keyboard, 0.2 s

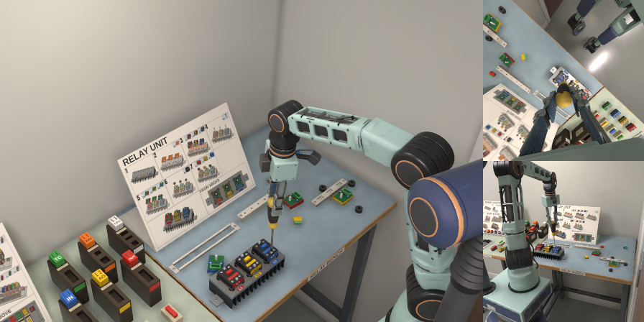R 127 1110 1119, -3 100 1, 20 1 -98, 31. Base. Camera 1382, 2 65 76, 100 -4 0

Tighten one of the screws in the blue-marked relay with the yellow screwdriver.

> r4 s1 q10 x9
